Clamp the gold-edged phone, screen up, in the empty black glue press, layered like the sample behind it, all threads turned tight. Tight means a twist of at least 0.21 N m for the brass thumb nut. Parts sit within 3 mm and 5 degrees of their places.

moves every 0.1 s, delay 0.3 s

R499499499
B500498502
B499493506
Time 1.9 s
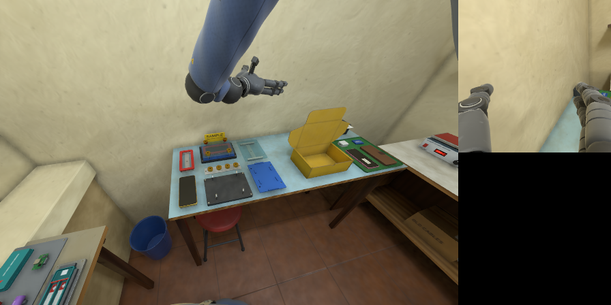C541 R536545423555507583579529446152t500408677i515590678m485590678e532449311

B497486513
B496479520
B495472526
B495466531
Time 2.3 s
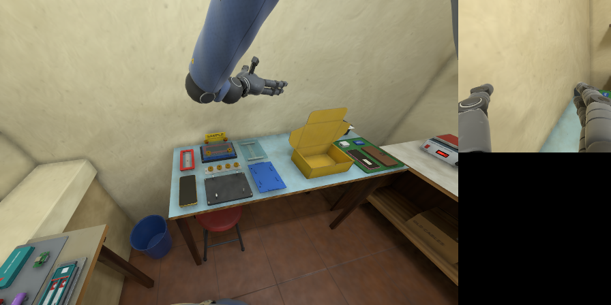C541 R537545423555507583579529446152t500408677i515590678m485590678e533449311

B494460537
B493455542
B492449547
B492445551
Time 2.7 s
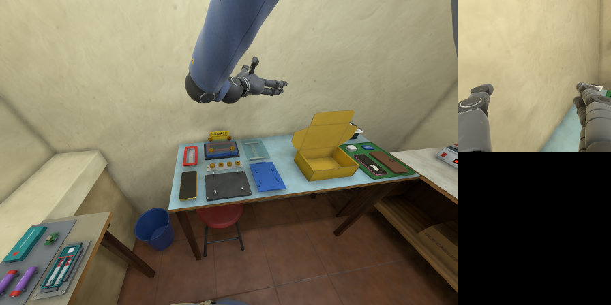C541 R537545423555507583579529446152t500408677i515590678m485590678e532449311

B492441554
B491438557
R500499499 B491436559
B491434561
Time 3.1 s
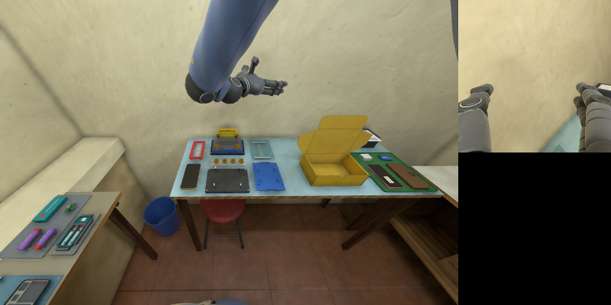C541 R537545423555507583579529446152t500408677i515590678m485590678e532449311

B491433562
B491433562
B491434561
B491435560
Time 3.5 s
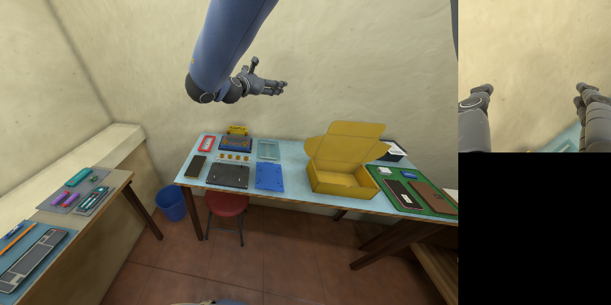C541 R536545423555507583579529446152t500408677i515590678m485590678e532449311

B491437558
B492440555
B492443552
B492448548
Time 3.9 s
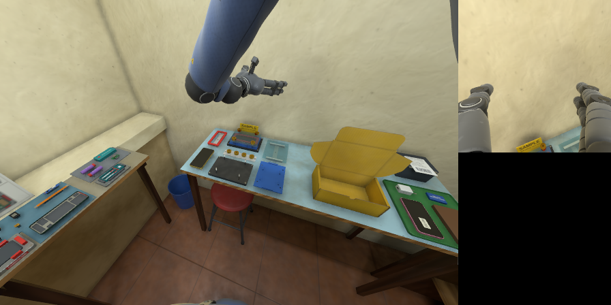C541 R536545423555507583579529446152t500408677i515590678m485590678e532449312

B493453543
B494458539
B494464533
B495470528
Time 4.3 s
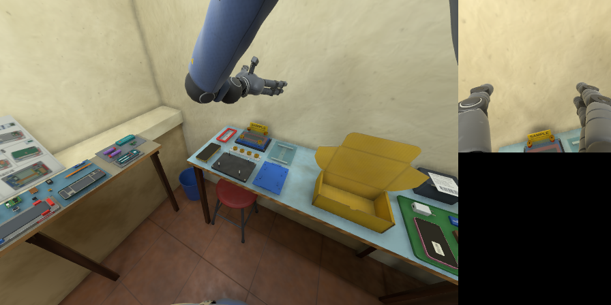C541 R536545423555507583579529446152t500408677i515590678m485590678e531449312

B496477522
B497484515
B499491508
hold
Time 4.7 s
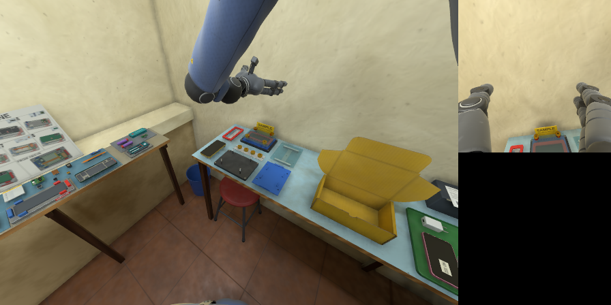C541 R536545423555507583579529446152t500408677i515590678m485590678e531449311

hold
hold
hold
hold
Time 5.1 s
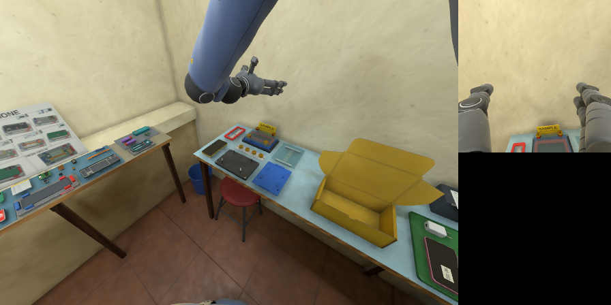C541 R536545423555507583579529446152t500408677i515590678m485590678e532449311

hold
hold
R502508491498500500500e493499497
R505519481495500501500e495498496
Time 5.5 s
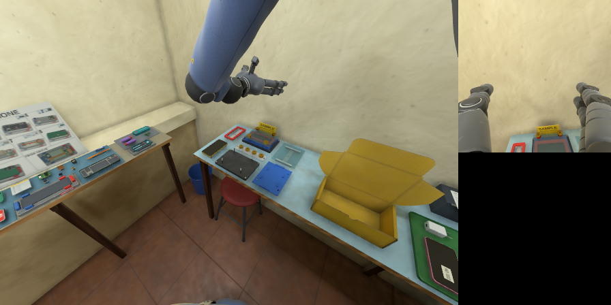C541 R536545423555507583579529446152t500408677i515590678m485590678e532449311

R508529471491500502500e500496494
R512537466487500503500e511494496
R514542462483500504500e527494500
R515545460480500505500e541495503
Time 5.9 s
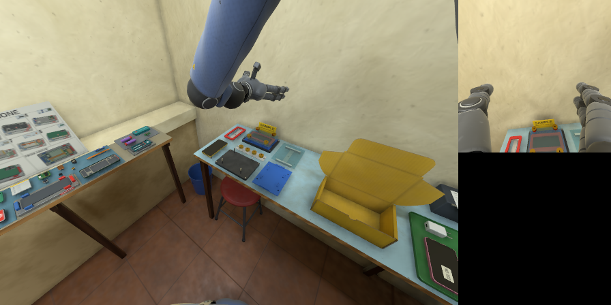C541 R539553416554514583579526444152t500408677i515590678m485590678e530448308

R515545461479500506500e551496504
R515544461478500506500e556498505
R515545461477499507500e560501506
R513545463477498507500e564507510
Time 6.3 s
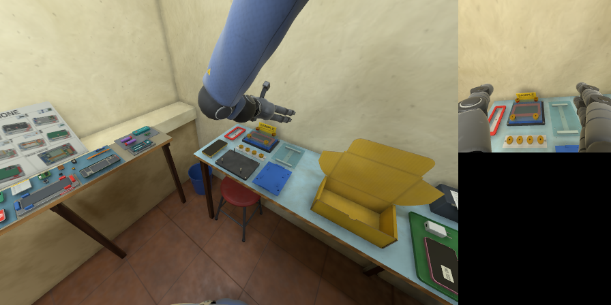C541 R545574399552539576578516439152t500408677i515590678m485590678e544445309

R511543468479498506500e564517518
R509540475483498505500e554521519
R507542479484498505500e543523519
R506546482485498505500e536526521
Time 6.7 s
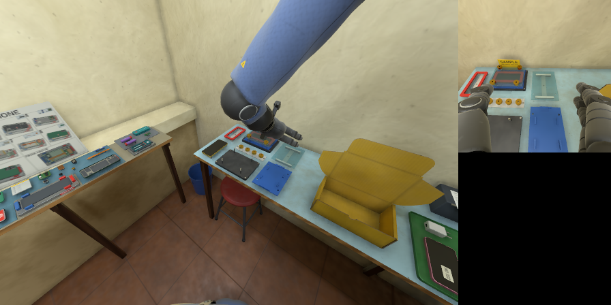C541 R551594383545565561579503438152t500408677i515590678m485590678e568448313

R505547486487498505500e536534527
R502543492490499504500e542545533
R501536496493499502500e539549532
R500528499
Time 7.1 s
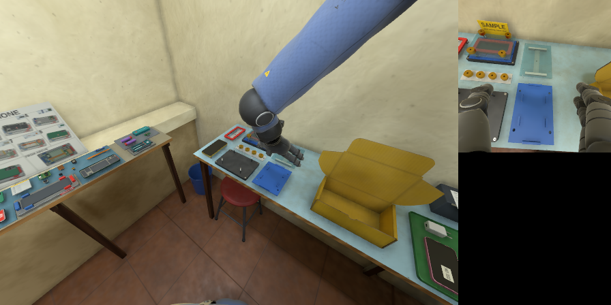C541 R554615375538580546581496441152t500408677i515590678m485590678e583459322

R498518499
R498506498
R499500498
hold
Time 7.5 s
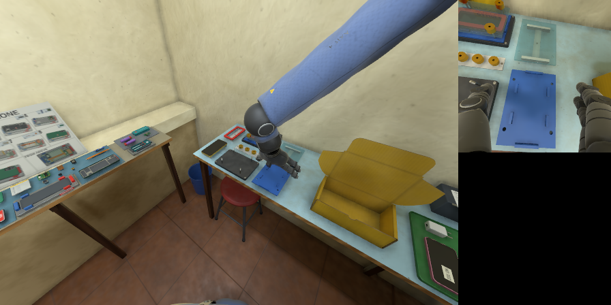C541 R554628374536583541581493442152t500408677i515590678m485590678e591474332

R499499500
hold
hold
R498498499
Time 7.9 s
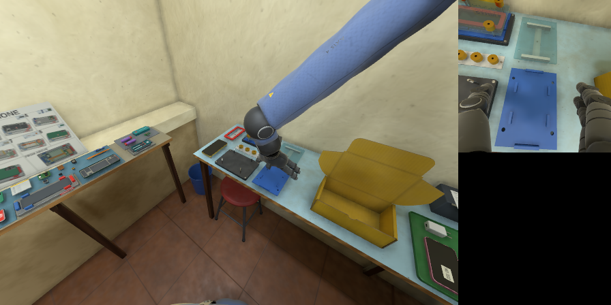C541 R554629374536583542581494442152t500408677i515590678m485590678e591474333

R498497499
hold
hold
R497502497t500501500i500499500m500499500
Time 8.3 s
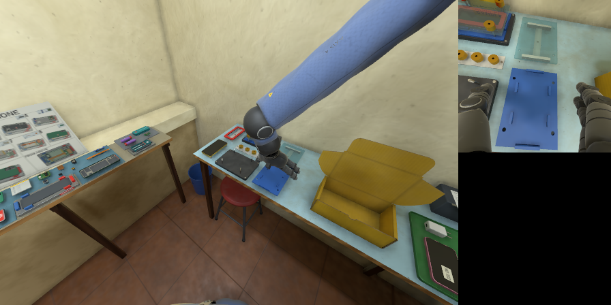C541 R554628374536583542581494442152t500408677i515590678m485590678e591474333

R495505495t500510500i500490500m500490500
R495507494t500503501i500498501m500498501
R495508495t500505502i500497501m500497501
R496510496501500501500t500502499i500497499m500497499
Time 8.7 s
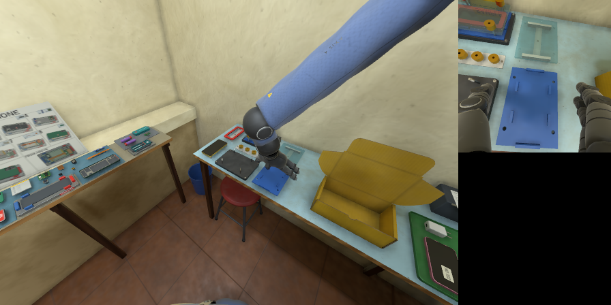C541 R553630373536583542581493442152t500411677i515588679m485588679e590475334

R497511497t500502499i500497499m500497499
R499510497t500501499i500498499m500498499
R499508499t500503499i500498499m500498499
R499507499t500502501i500498501m500498501
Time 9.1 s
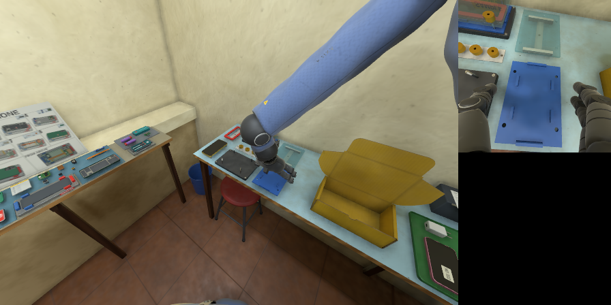C541 R552634372536583542581495442143t500416677i515582679m485582679e588479337

R499506499t500501500i500498500m500498500
R499504499t500501500i500499500m500499500
R499502499t500504501i500496501m500496501
R499501499t500500499i500501500m500501500
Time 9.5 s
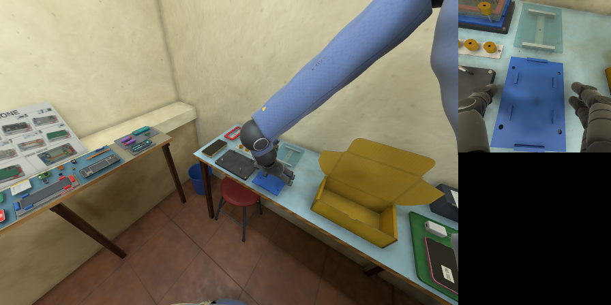C541 R552638371536583542581495442140t500418677i515580679m485580679e587482339

Rt500503500i500498500m500498500
Rt500499499i500501499m500501499
Rt500503501i500497500m500497500
Rt500505499i500495499m500495499
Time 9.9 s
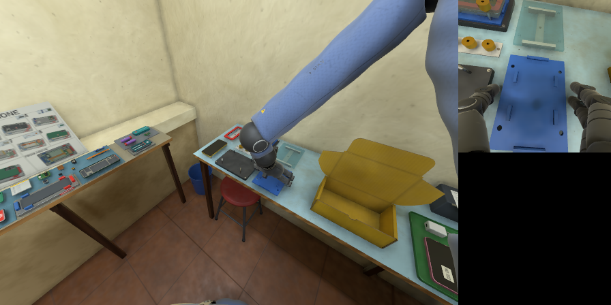C541 R552639371536583542581495442135t500421677i515578679m485578679e587483340

Rt500511500i500489500m500489500
Rt500510499i500489499m500489499
Rt500502500i500501500m500501500
Rt500499501i500502501m500498501
Rt500502502i500501501m500495502
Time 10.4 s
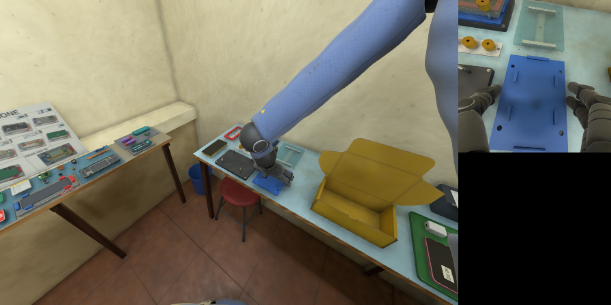C541 R552639371536583542581495442122t500427677i515569678m485573678e587483340

Rt500504502i500496501m500492502
Rt500505501
Rt500508500i500494500m500491500
hold
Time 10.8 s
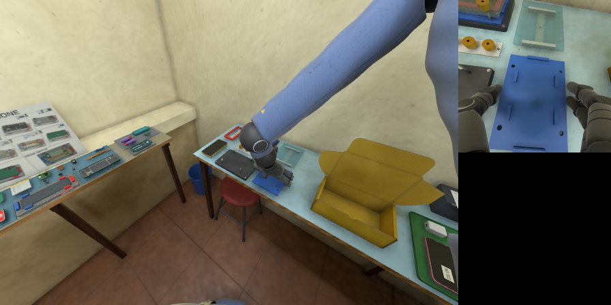C541 R552639371536583542581495442123t500426678i515570679m485572678e587483340

Rm500491501
Rt500508501i500497500m500489501
Rt500508501i500497500
Rt500509501m500488501
hold
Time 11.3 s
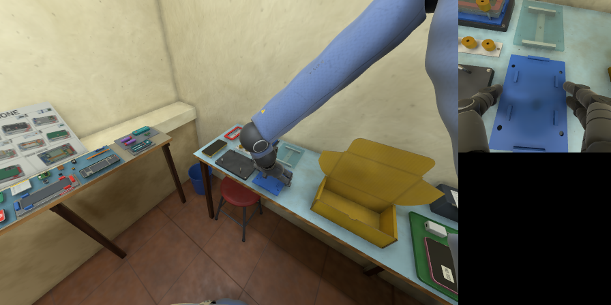C541 R552639371536583542581495442118t500427677i515562679m485573678e587483340

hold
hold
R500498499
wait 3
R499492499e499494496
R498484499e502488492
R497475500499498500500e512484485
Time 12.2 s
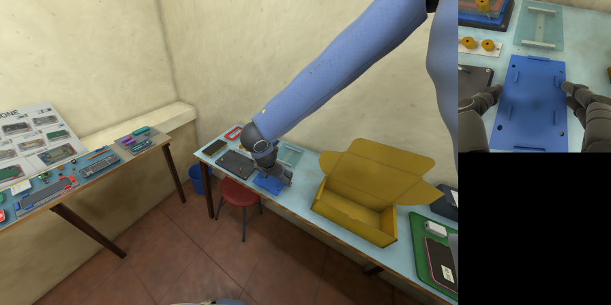C541 R552639371536583542581495442117t500428677i515562679m485573677e587483340

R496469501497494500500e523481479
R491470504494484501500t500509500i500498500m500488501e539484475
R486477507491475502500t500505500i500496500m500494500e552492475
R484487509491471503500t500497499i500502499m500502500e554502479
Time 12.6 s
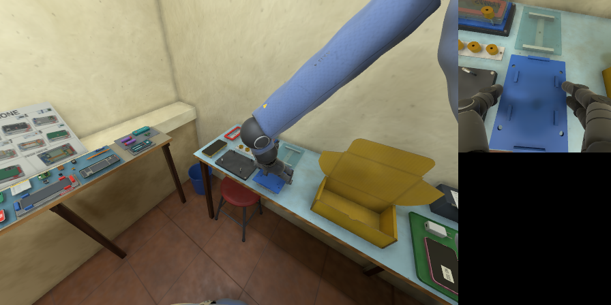C541 R552632371535584542583494444109t500433678i515562679m485566678e591475333

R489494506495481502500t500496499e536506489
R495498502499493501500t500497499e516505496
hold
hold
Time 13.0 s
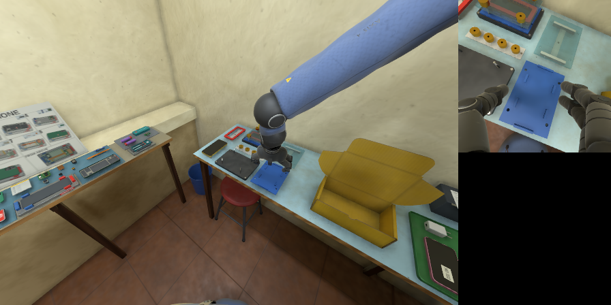C541 R546624375518589541597492476102t500436677i515561679m485561679e608473325

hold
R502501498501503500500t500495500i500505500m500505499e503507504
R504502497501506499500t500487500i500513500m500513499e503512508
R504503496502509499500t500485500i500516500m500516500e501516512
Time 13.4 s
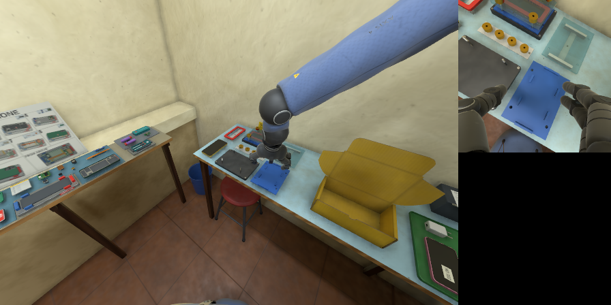C541 R545623375516589542597492479106t500435677i515563678m485563679e609473324

R504504496503511499500i500512500m500512500e494512513
R504504495503512499500t500494500
R503503496504512498500
R503503496504511498500
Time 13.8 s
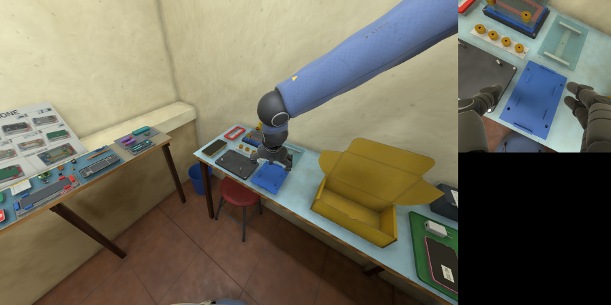C541 R547625374521588542595492469132t500422677i515576678m485577678e608478328

R504503496503510499500
R504502496503509499500
R504502497503508499500
R503502497502506499500
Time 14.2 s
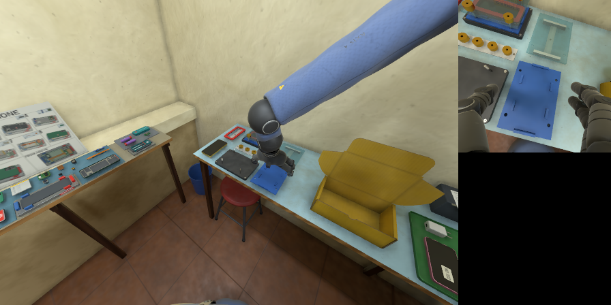C541 R550627373530586542588493453138t500418677i515580678m485579678e600478332

R502502497502505499500
R501500498
hold
hold
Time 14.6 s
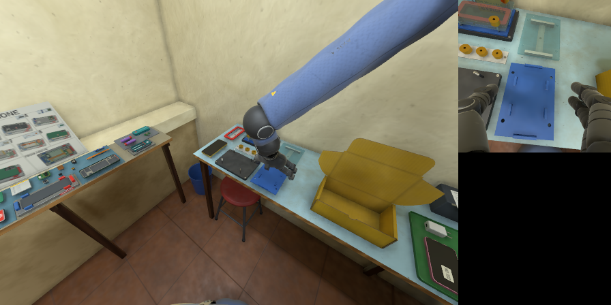C541 R552628371535584541582494443138t500418677i515580678m485579678e595479335

hold
R496506501500499500500
R493514503501498500500
R494518503e491514512
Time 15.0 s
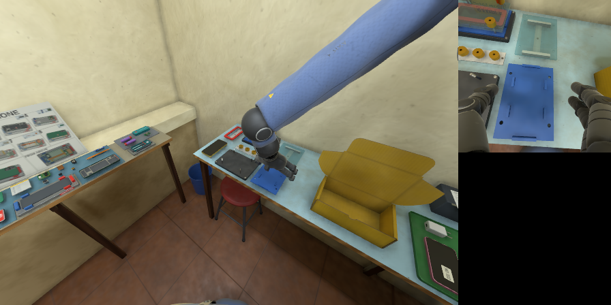C541 R552628371536584542581494442138t500418677i515580678m485579678e595479335

R496518501e493515511
R498514500e498514509
R499510498
R500506498t500506500i500496500m500496500
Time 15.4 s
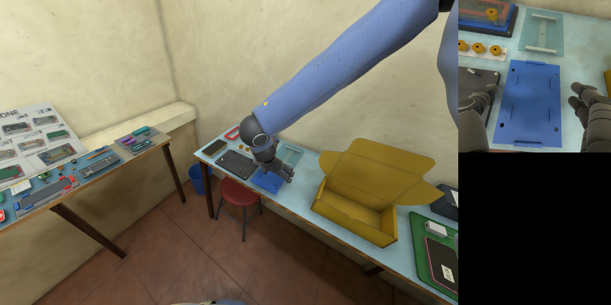C541 R550636373535583543582495443138t500418677i515580678m485579678e591484339

Rt500514500i500488500m500488500
hold
Ri500488500m500488500
Rt500513502i500495500m500503500
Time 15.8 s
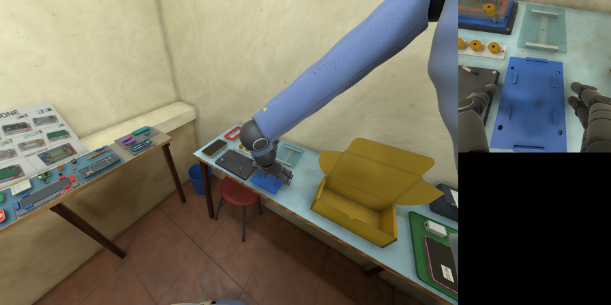C541 R550638373533583544582498443135t500418675i515576678m485575678e592486341

Ri500496500
Rt500502502i500499500m500499500
Rt500501502i500497500m500492500
Rt500501501
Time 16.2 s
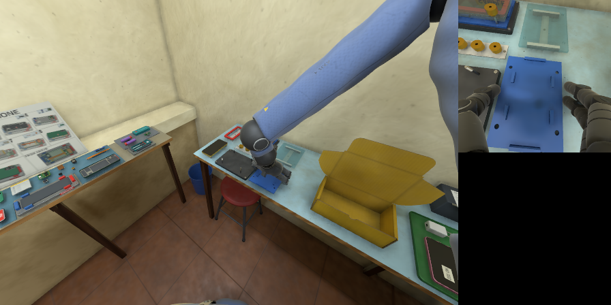C541 R550638373533583544582498443120t500426676i515565678m485571678e592486341

Rt500507501i500495500m500492500
Rt500509501i500495501m500492501
R499500499499500499500t500510501i500494500m500491500
R499500499t500511502i500494501m500490501
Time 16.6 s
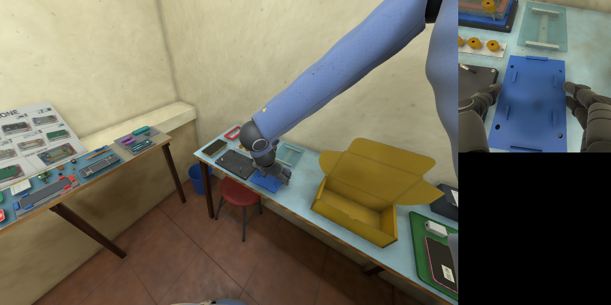C541 R550638373535583543582496443119t500425677i515564678m485569678e591486341

Rt500510501
hold
R499499499
R499494499
R499486499
R498476500498498500500t500510501i500496500m500487500
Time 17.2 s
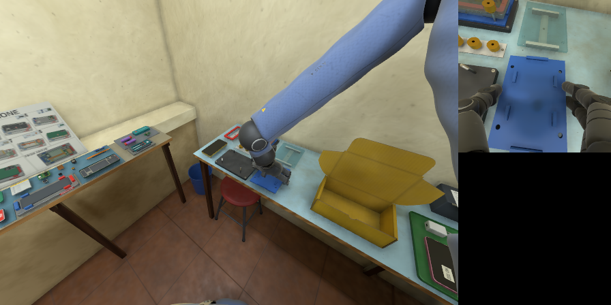C541 R550638373535583543582495443117t500426676i515562678m485569678e591486341

R496470501497494500500t500506500m500494500
R492471503494484501500t500500499i500506499m500504499e535483476
R490480505493481501500t500499499
R495490503497489501500m500506500
